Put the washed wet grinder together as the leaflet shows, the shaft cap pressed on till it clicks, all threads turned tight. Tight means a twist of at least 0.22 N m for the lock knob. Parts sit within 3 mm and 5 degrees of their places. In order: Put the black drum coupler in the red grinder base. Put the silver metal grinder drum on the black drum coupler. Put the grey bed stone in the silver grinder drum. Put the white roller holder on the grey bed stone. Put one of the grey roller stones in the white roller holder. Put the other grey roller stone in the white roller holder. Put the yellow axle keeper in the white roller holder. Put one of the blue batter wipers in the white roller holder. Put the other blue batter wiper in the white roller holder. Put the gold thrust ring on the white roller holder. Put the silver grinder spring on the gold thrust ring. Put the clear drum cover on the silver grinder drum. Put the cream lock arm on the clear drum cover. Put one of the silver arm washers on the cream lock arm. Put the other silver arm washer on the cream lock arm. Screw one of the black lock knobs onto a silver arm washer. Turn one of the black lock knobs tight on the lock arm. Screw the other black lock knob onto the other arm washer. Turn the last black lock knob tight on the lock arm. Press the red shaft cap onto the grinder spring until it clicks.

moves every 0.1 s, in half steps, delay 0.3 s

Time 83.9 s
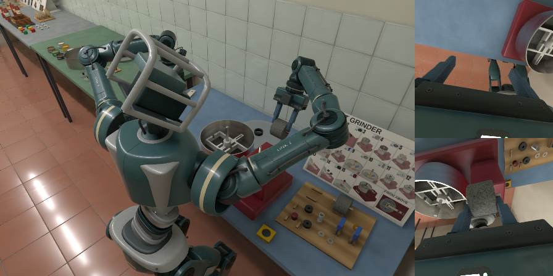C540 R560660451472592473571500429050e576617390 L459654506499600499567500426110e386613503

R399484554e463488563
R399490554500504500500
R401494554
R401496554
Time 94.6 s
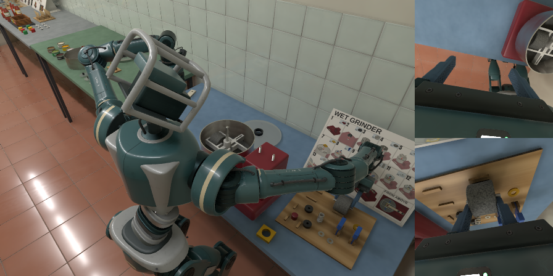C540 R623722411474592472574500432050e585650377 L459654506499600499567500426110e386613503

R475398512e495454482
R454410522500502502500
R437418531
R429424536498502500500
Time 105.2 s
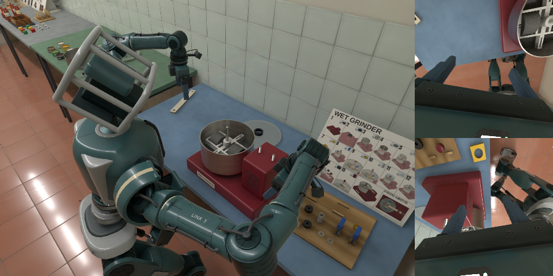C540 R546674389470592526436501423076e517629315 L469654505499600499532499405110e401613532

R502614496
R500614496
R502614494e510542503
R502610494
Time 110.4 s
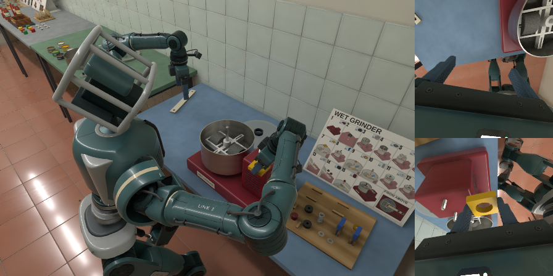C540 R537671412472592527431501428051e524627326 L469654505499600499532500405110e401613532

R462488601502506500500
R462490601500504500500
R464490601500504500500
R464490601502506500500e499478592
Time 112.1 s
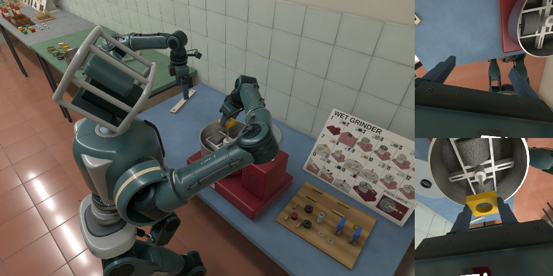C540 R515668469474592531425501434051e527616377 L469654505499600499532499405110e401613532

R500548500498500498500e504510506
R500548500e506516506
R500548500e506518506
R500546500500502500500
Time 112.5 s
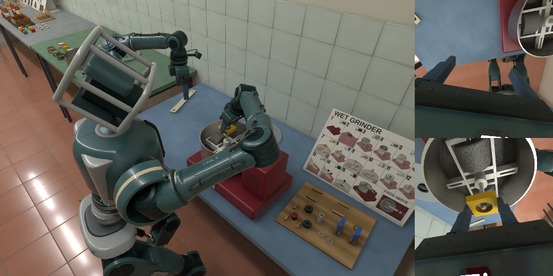C540 R515678469474592531424501434051e529619378 L469654505499600499532499405110e401613532

R500536500
R500526500
R500518502
R500514500
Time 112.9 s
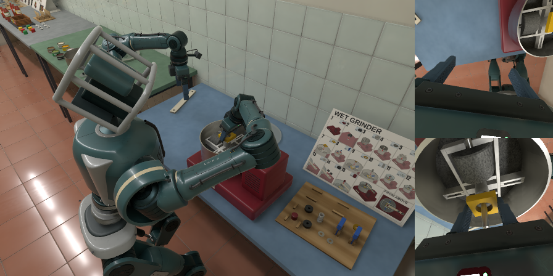C540 R515688469475592530424501435051e530623379 L469654505499600499532499405110e401613532

hold
hold
hold
hold
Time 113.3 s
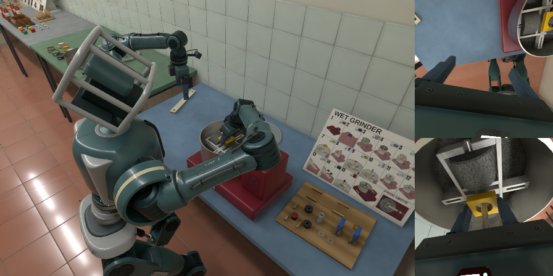C540 R515692470476592531424502435051e531625379 L469654505499600499532499405110e401613532

R500514500
R500528500
R500526500
R502516500
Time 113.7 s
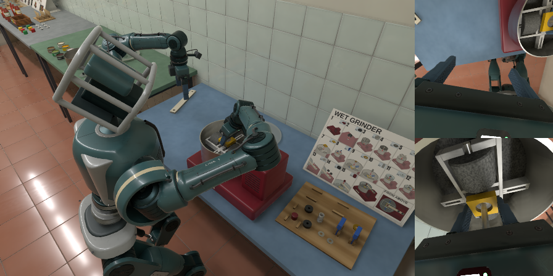C540 R515693469476592530424501435051e531625380 L469654505499600499532499405110e401613532

hold
hold
hold
R500502500500500500513
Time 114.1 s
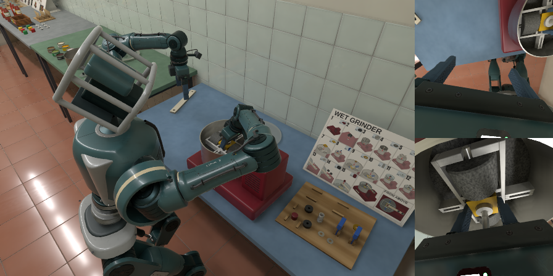C540 R515697470475592530424501435051e531627380 L469654505499600499532499405110e401613532

hold
hold
hold
hold
hold
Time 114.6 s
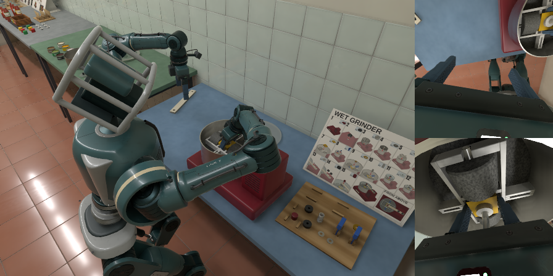C540 R515698470475592531424501435060e531628380 L469654505499600499532499405110e401613532

hold
R498488502
R498470502
R500436502e490466495
R502408500
R502396498
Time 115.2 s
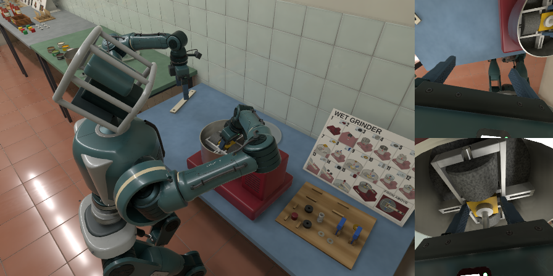C540 R515697470475592530424501435064e531627380 L469654505499600499532499405110e401613532

R507406493500496500474
R520430478498486498500
R533454463496476496500
R546478450494470494500e504500476
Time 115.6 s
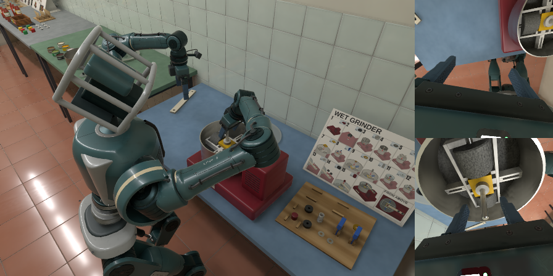C540 R515680470475592531424501435064e529620378 L469654505499600499532499405110e401613532

R555492440494466494500e506504474
R557498436494464494500e506508474
R557500436494464494500e506510476
R557500438494464494500
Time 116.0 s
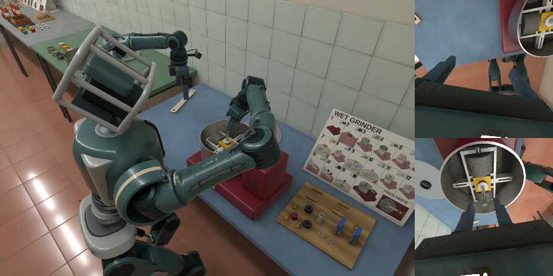C540 R521668462474593525435502424038e529617374 L469654505499600499532499405110e401613532

R557500436495464492500
R557500436495464492500
R559500439497464492500
R559500439497464492500e502502480
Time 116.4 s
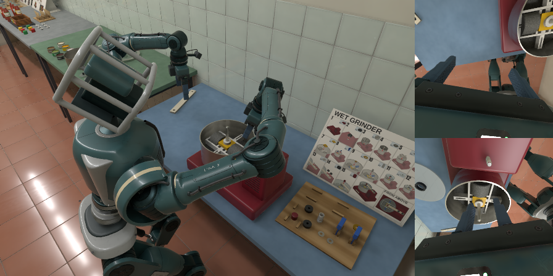C540 R534668449473595514457502410038e530619368 L469654505499600499532499405110e401613532

R559502439497464490500
R559502439499464490500
R559502441499464492500
R561502441499464492500
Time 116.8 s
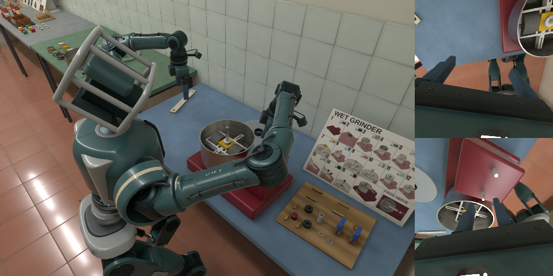C540 R547668436477597505483501401038e531621363 L469654505499600499532499405110e401613532

R559506441501464490500e500504476
R559522439503464490500e501510468
R559540441503464492500e504522470
R559562443503464492500e506528472
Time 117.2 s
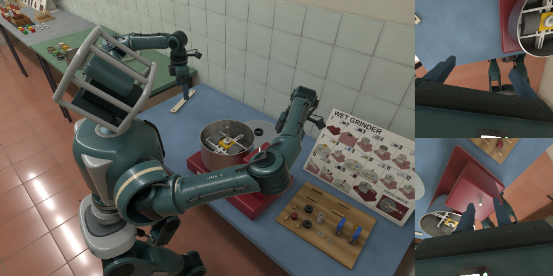C540 R561669421483599498513501401038e532623357 L469654505499600499532499405110e401613532

R559574445503466492500
R559578443503466492500
R559578443505466492500
R559578445505464492500
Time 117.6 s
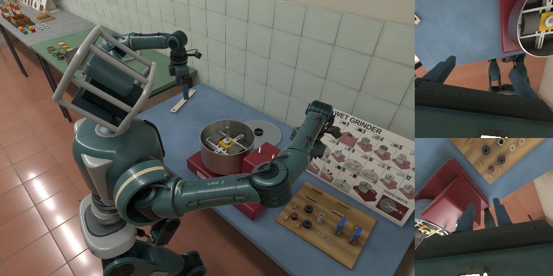C540 R572676410489599497536501407038e533627352 L469654505499600499532499405110e401613532

R559578445505464492500
R559578445505466490500
R554572446505468490500
R533544467502480494500
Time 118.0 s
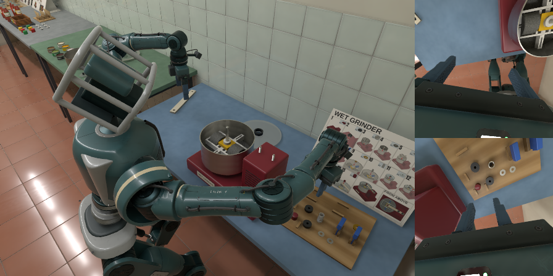C540 R585693398495600498558501419038e534636347 L469654505499600499532499405110e401613532

R511516489500492498500
hold
hold
hold
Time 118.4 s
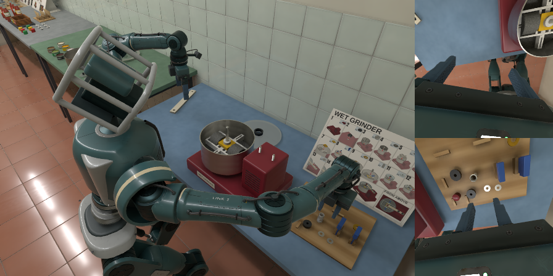C540 R596708388500600500574500433038e534644345 L469654505499600499532499405110e401613532

hold
B504498500
B515493498
B529487496
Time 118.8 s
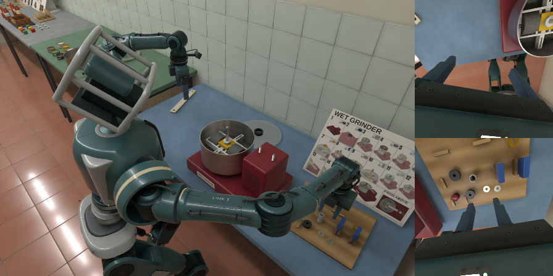C540 R596708388500600500575500434038e534644345 L469654505499600499532499405110e401613532

B536483496
B534484496
B522490497
hold
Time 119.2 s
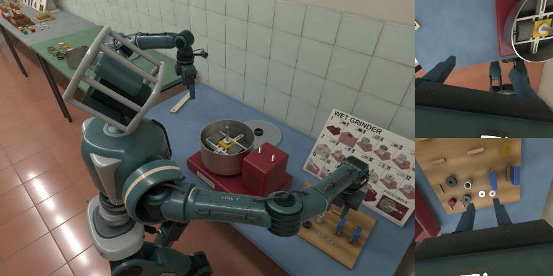C540 R607708387500600500574500433038e545644345 L481654505499600499531499405110e413613533

hold
hold
hold
hold
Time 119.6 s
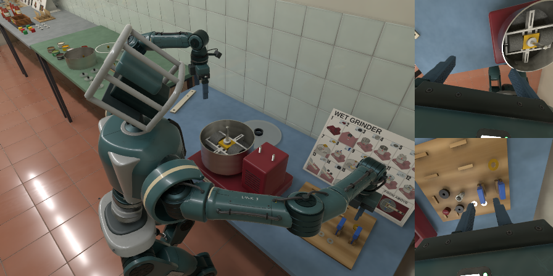C540 R613708386500600500574500433038e551644345 L488654505499600499530500405110e420613533

hold
hold
R498510502
R496520502
R498524502
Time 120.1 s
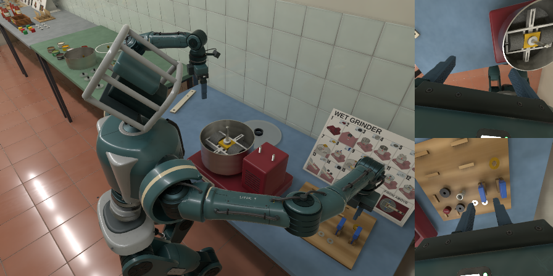C540 R613708386500600500574500433038e550644345 L487654505499600499530499405110e419613533

R500522500
R500514500
hold
hold
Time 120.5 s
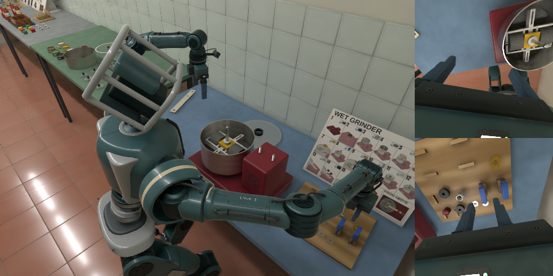C540 R612711387500600500574500433038e551645345 L487654505499600499530499405110e419613533

hold
R500520502
R500542502
R500552502502500502500
R500546500
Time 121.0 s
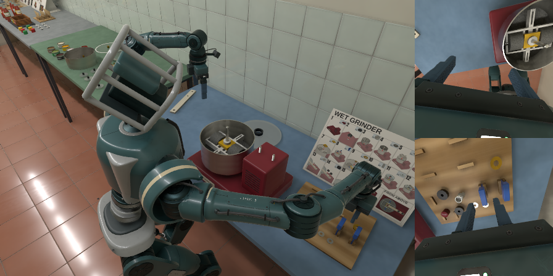C540 R612713387500600500574500433038e551646345 L487654505499600499530499405110e419613533

R500534500
R500522500
hold
hold
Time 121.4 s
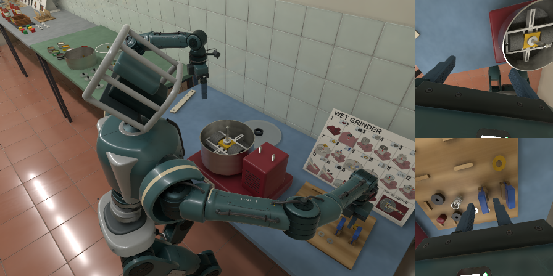C540 R612722387499600501574501433038e551651346 L487654505499600499530499405110e419613533

R500500500
R500500500500500500462
hold
hold
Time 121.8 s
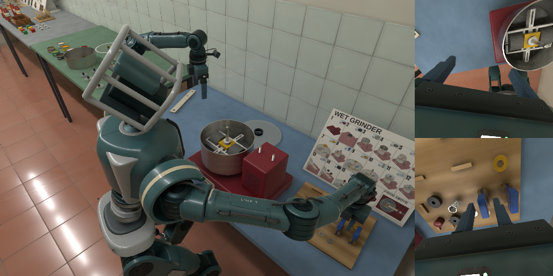C540 R612725387499600501574501433038e551652347 L487654505499600499530499405110e419613533

hold
hold
hold
hold
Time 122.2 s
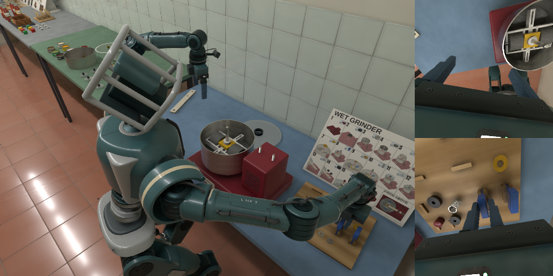C540 R612725387499600501574501433015e551652347 L487654505499600499530499405110e419613533

hold
R500484500
R500466500
R500452500e501474492
R500444500e496468494
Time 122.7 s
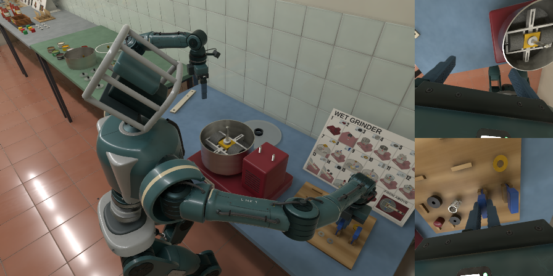C540 R612724387499600501574501433013e551652347 L487654505499600499530499405110e419613533

R500426502e496462494
R494410506
R482408521
R467420535500502500500
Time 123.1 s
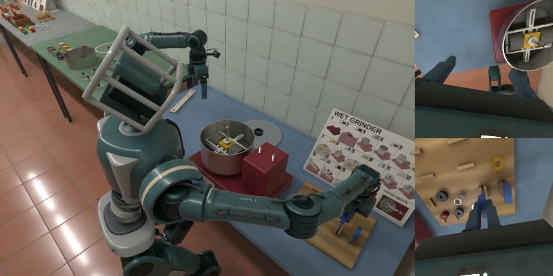C540 R612714387500600501574501433013e551647345 L487655505499600499530499405110e420613533

R454430552
R445434562500502500500
R443438566500502502500e497464514
R442440568500502502500
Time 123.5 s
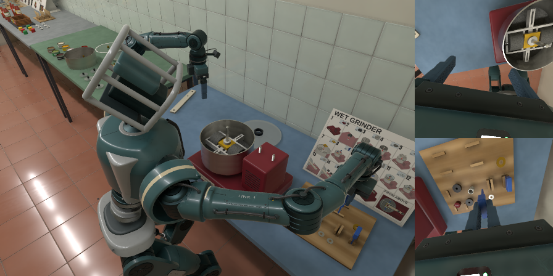C540 R607695393500600501573501432013e550639344 L487654505499600499530499405110e420613533

R442440568500502502500
R440440567500504502500
R440440567
R440442567500502500500e495462536
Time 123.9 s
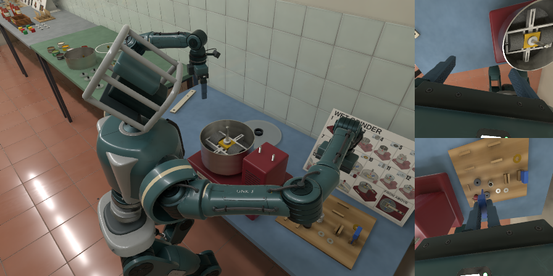C540 R595682407500600501572501431013e549632346 L487654505499600499530499405110e420613533

R440444567
R440450569500502500500
R436468575
R431488579502502500500
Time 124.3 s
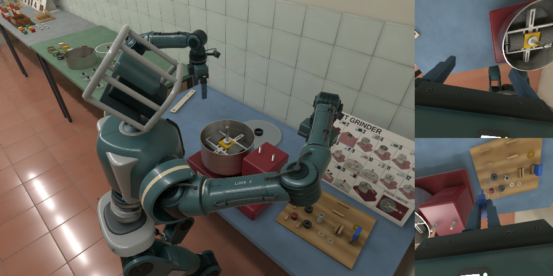C540 R582669421500600501571501429013e549626353 L487654505499600499530500405110e420613533

R429498581502504502500e494484556
R429500581
R429500581500502500500
R431502583500502500500
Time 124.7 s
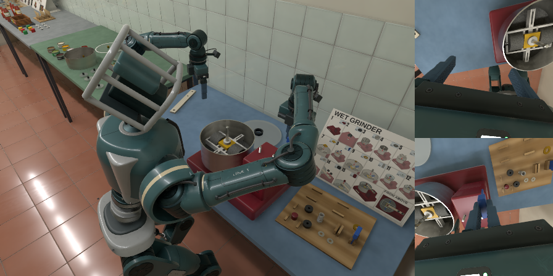C540 R567664437500600501570501428013e548621363 L487654505499600499530500405110e420613533

R431500583e480490573
R429502581502504500500e476488572
R429508579e476498572
R431518579500502500500e472504576
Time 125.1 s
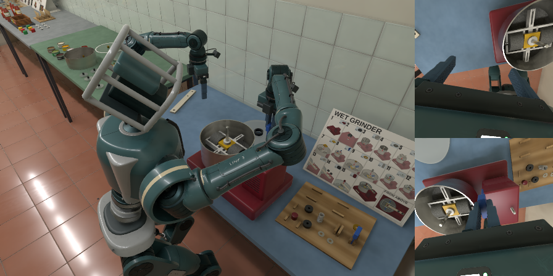C540 R550664457499600501568501427013e544618382 L487654505499600499530500405110e420613533

R431524579500502500500e468508578
R436526575502502500500e466510572
R456546553502502500500e480520549
R478564526e498530524
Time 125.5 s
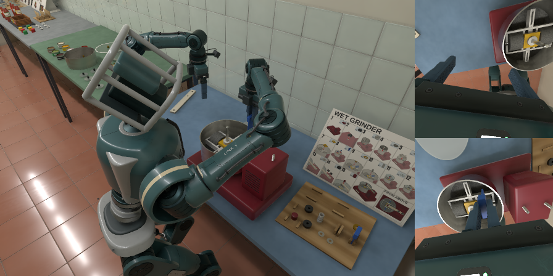C540 R537666471499600501567501425013e539617394 L487654505499600499530500405110e420613533

R493560507e507526509
R498542502e506516500
R500520500
hold
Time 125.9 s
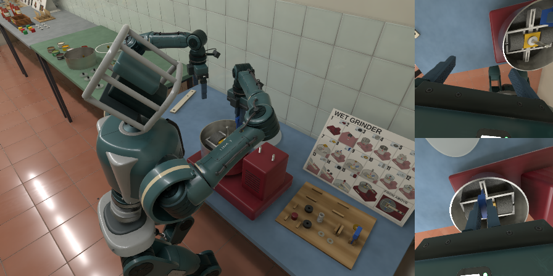C540 R528677481499600501566501425013e535621405 L487654505499600499530499405110e419613533

hold
R500500498
hold
R500504500
R502518502
R504532502
